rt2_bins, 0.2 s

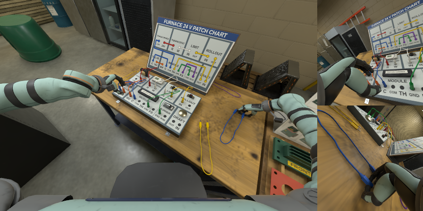R 459 -525 -2, 0 0 -100, 54 84 0, 4, tips 15 25 90, 16 48 91, 5 36 62. L 481 174 208, 17 -35 -92, -98 -6 -16, 36, tips 13 -15 104, 20 -64 105, 6 -64 105. Base. Head 0 49. Camera 118 -1 572, 58 0 -81, 0 -100 0

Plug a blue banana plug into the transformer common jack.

0 128 128 128 128 128 128 255 129 129 128 128 127 128 128 128 127 128 128 128 128 128 128 141 128 128 128 128 128 128 128 128 128 128 128 128 128 128
